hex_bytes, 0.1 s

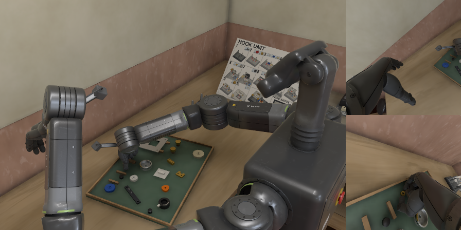R -191 839 936, 0 100 0, -19 0 98, 11, tips 18 29 106, 18 65 108, 7 44 74, -10 40 66, -21 39 59. L -285 520 616, 0 100 0, 78 0 -63, 96, tips 15 12 123, 21 -106 124, 4 -106 125, -13 -107 122, -28 -104 102. Base. Camera 845, -1 55 84, 100 1 0

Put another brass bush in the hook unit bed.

800800800800800800E878008218008077E3801800800800800800800800800800800800800800800800000800800800800800800800800800800800800800800800800800800
